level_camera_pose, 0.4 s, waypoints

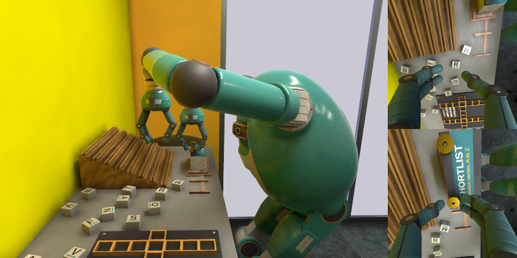R -8 311 969, 1 100 0, 100 -1 -8, 28, tips 0 -23 145, 12 22 147, -12 22 147. L -115 231 810, 0 100 0, 99 0 -16, 35, tips 0 26 146, 12 -26 147, -12 -26 147. Base. Camera 414, 0 24 97, 100 1 0
R498578492501600500600499492028t500500500i500500500m500500500 L471558452500600500599500484035t500500500i500500500m500500500 B500500500

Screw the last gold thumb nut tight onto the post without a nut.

R498578492501600500571500571029t500501500 L471558452500600500599499484035i500499500
